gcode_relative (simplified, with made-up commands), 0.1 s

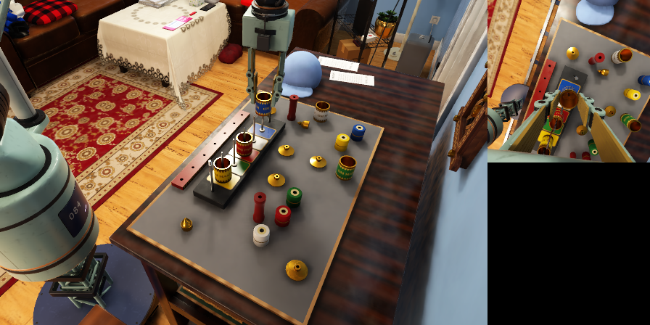R 686 252 169, -1 0 -100, 97 -26 0, 47. Camera 622 -562 707, 0 70 -71, 100 0 0

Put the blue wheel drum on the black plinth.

G91 G1 X0.1 Y0.1 Z-13.6 A0.0 B0.0 C0.0 S41.7
